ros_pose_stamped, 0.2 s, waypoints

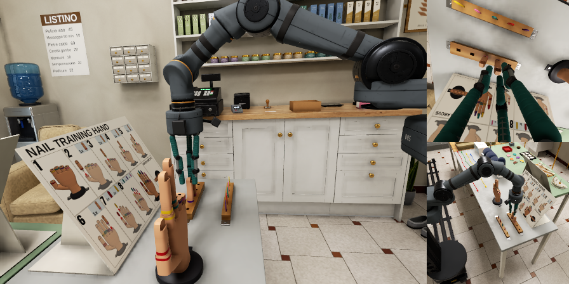R 675 -41 857, 0 0 -100, -94 35 0, 27. Base. Camera 409 575 1127, 28 -93 -24, -96 -28 -4
pose: {position: {x: 0.6751, y: -0.0408, z: 0.8566}, orientation: {x: 0.570, y: -0.822, z: -0.002, w: 0.001}}
gripper: {position: 0.0270}
base: {forward: 0.0000, left: 0.0000, turn_left: 0.000}

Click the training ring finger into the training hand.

pose: {position: {x: 0.6751, y: -0.0408, z: 0.8336}, orientation: {x: 0.570, y: -0.822, z: -0.001, w: 0.000}}
